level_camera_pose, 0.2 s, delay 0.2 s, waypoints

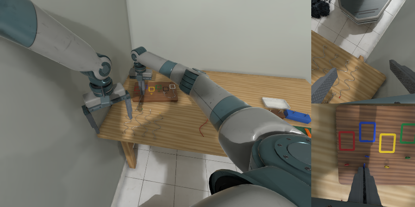R -86 594 704, 0 100 0, 99 0 -12, 2. L -169 458 353, 0 100 0, -85 0 -52, 128. Camera 639, 0 70 71, 100 0 0
R478648426500600500599500488002 L458615338500600500415500448128

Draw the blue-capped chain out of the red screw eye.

R479651428501600500598499482000
